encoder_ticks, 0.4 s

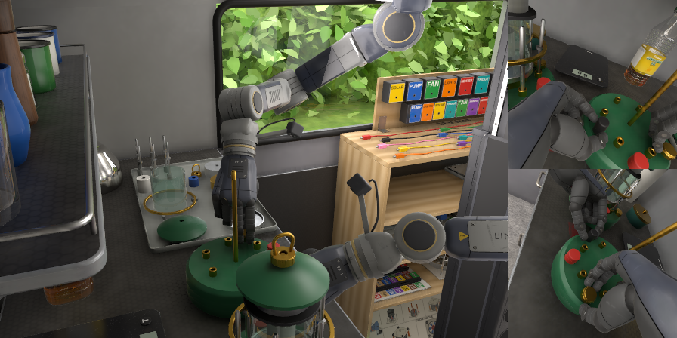R joints 43 57 -79 86 68 -63 -22, 522 -100 72, -1 -2 -100, 55 84 -2, 26, tips 15 27 124, 24 67 125, 6 68 125, -10 42 60, -22 40 55. L joints 53 47 -104 90 8 -21 110, 550 26 63, 22 -81 -55, -97 -26 -1, 8, tips 20 -29 124, 18 -61 124, 6 -44 73, -10 -40 64, -21 -39 58. Torso joints 642. Base. Camera 859 524 503, -45 -80 -40, -87 50 0
2536,2695,1145,3023,2824,1336,1802,26,15,27,124,24,67,125,6,68,125,-10,42,60,-22,40,55,2647,2582,869,3073,2141,1814,3300,8,20,-29,124,18,-61,124,6,-44,73,-10,-40,64,-21,-39,58,642,0,0,2048

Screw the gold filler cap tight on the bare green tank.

2463,2743,1185,2861,3054,1235,1393,27,15,26,124,24,68,126,6,67,125,-10,42,63,-21,39,58,2637,2579,866,3059,2141,1807,3298,14,15,-27,125,16,-67,125,6,-44,73,-10,-41,64,-21,-39,57,642,0,0,2048
